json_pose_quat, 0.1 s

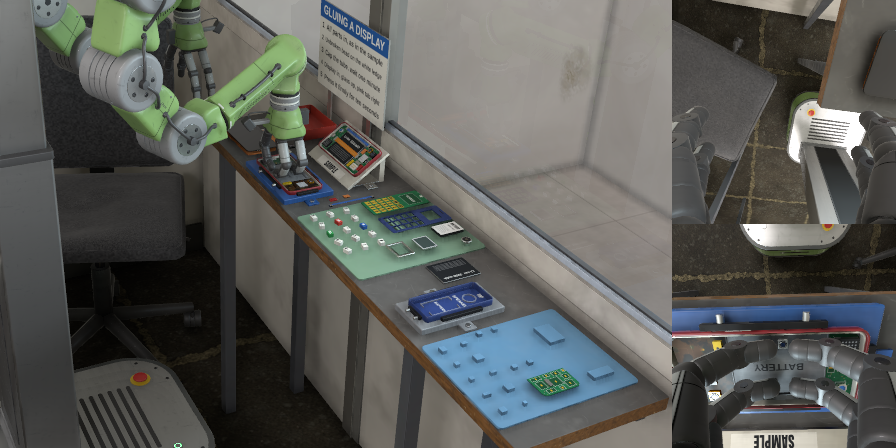R 415 -56 13, 0 0 -100, 0 100 0, 8, tips 18 -13 131, 18 12 130, -18 12 131, -18 -11 130. L 352 314 78, 0 0 -100, 12 -99 0, 126, tips 18 74 147, 18 -74 147, -18 -74 147, -18 74 147. Base. Camera -406 -1742 961, 43 76 -49, 88 -47 5
{"right": {"position": [0.415, -0.056, 0.013], "rotation": [0.001, -0.001, -1.000, -0.001], "gripper": 0.008, "thumb": [0.018, -0.013, 0.131], "index": [0.018, 0.012, 0.130], "middle": [-0.018, 0.012, 0.131], "ring": [-0.018, -0.011, 0.130]}, "left": {"position": [0.352, 0.314, 0.078], "rotation": [0.001, 0.998, 0.058, 0.000], "gripper": 0.126, "thumb": [0.018, 0.074, 0.147], "index": [0.018, -0.074, 0.147], "middle": [-0.018, -0.074, 0.147], "ring": [-0.018, 0.074, 0.147]}, "base": [0.000, 0.000, 0.000]}

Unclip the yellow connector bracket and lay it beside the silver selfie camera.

{"right": {"position": [0.415, -0.062, 0.024], "rotation": [-0.007, -0.001, -1.000, -0.001], "thumb": [0.018, -0.012, 0.131], "ring": [-0.018, -0.012, 0.131]}}
